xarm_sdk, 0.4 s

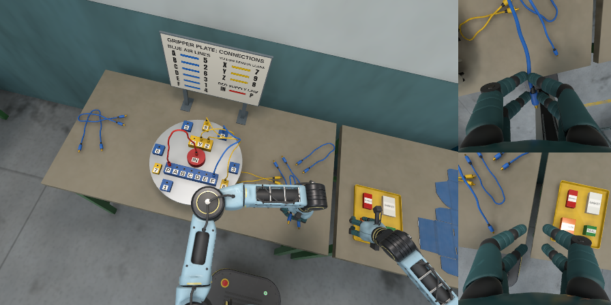R 458 -274 991, 43 2 -90, 18 -98 6, 23, tips 19 -19 131, 19 20 131, -19 20 131, -19 -20 131. L 441 -22 1004, 2 -1 -100, -27 -96 0, 0, tips 19 -3 127, 19 -18 132, -19 -12 130, -19 11 130. Base. Camera 184 225 1939, 42 3 -91, 22 -97 7
right.set_servo_cartesian([458.0, -274.4, 991.4, 176.4, -25.0, 11.7])
right.set_gripper_position(176)
right.move_thumb(18.6, -19.5, 130.9)
right.move_index(18.6, 19.9, 130.8)
right.move_middle(-18.6, 19.7, 131.3)
right.move_ring(-18.6, -19.9, 130.9)
left.set_servo_cartesian([441.1, -21.8, 1003.6, 179.9, -1.1, -15.5])
left.set_gripper_position(0)
left.move_thumb(18.6, -3.4, 126.7)
left.move_index(18.6, -17.9, 131.6)
left.move_middle(-18.6, -12.5, 130.4)
left.move_ring(-18.6, 10.7, 129.6)
base.move(0.0, 0.0, 0.0)

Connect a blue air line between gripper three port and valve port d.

right.set_servo_cartesian([457.9, -274.5, 991.3, 176.4, -25.0, 11.7])
right.move_index(18.6, 20.0, 130.8)
right.move_middle(-18.6, 20.0, 131.2)
right.move_ring(-18.6, -20.0, 130.8)
left.set_servo_cartesian([452.9, -10.6, 937.0, 179.8, -0.3, -15.5])
left.move_thumb(18.5, -18.1, 117.0)
left.move_index(18.6, 14.7, 112.9)
left.move_middle(-18.6, 19.8, 110.7)
left.move_ring(-18.6, -19.0, 111.4)
base.move(0.1, 0.0, 0.0)
